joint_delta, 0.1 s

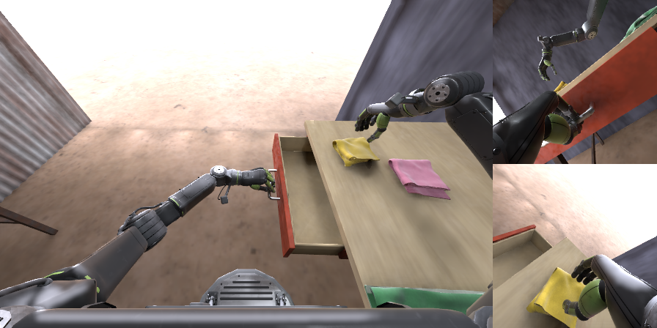R joints 66 65 -48 87 74 -73 8, 553 -411 921, 0 1 -100, 99 15 0, 44, tips 15 17 124, 21 77 125, 4 76 126, -13 77 121, -28 79 110. L joints 40 12 -56 59 128 -53 -98, 467 -105 702, -1 -71 -71, 2 71 -71, 0, tips 16 -42 123, 24 -50 126, 5 -45 123, -12 -47 122, -28 -55 109. Torso joints 311. Base. Head 0 49. Camera 101 -3 1277, 66 0 -75, 0 -100 0

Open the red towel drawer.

R500500500500500500500499t500500500l500500500 L495523511513503484500500t503476488i495516493m500503498r500500500l500501499 B500500500
